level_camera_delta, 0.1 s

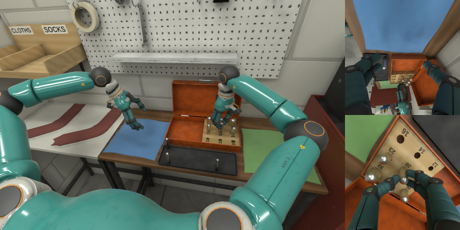R 181 517 595, 0 100 4, -86 2 -51, 10, tips 0 -14 146, 12 15 147, -12 13 146. L -169 464 603, 44 89 10, 9 -16 98, 90, tips 0 54 146, 12 -53 147, -12 -53 147. Base. Camera 596, -4 61 79, 100 7 0

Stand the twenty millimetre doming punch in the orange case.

R500507500500500500490t500506498i500494498m500496499 L500500500500500500501t500500500i500500500m500500500 B500500500
